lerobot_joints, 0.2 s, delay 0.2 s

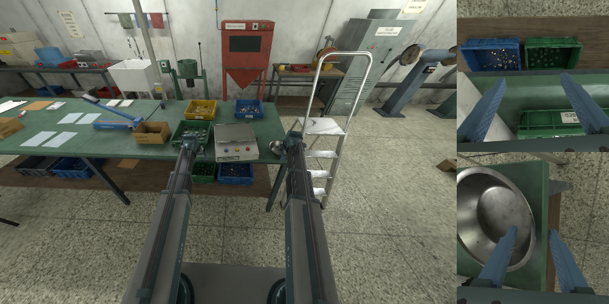R joints 11 98 128 2 -68 -95, 755 -302 32, 38 -4 -93, -92 11 -38, 46. L joints 5 63 106 0 -68 0, 707 222 32, 38 3 -93, -8 100 0, 80. Torso joints 544. Camera 45 4 720, 73 4 -68, 5 -100 0
{"right_j1.pos": 11.3, "right_j2.pos": 98.1, "right_j3.pos": 127.6, "right_j4.pos": 2.1, "right_j5.pos": -67.8, "right_j6.pos": -95.0, "right_grip.pos": 58, "left_j1.pos": 4.6, "left_j2.pos": 62.6, "left_j3.pos": 105.7, "left_j4.pos": 0.2, "left_j5.pos": -67.8, "left_j6.pos": 0.0, "left_grip.pos": 100, "t1.pos": 543.7}

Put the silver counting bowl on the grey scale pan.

{"right_j1.pos": 11.2, "right_j2.pos": 99.4, "right_j3.pos": 128.9, "right_j4.pos": 2.1, "right_j5.pos": -67.8, "right_j6.pos": -95.0, "right_grip.pos": 8, "left_j1.pos": 4.6, "left_j2.pos": 62.6, "left_j3.pos": 105.7, "left_j4.pos": 0.2, "left_j5.pos": -67.8, "left_j6.pos": 0.0, "left_grip.pos": 100, "t1.pos": 543.7}
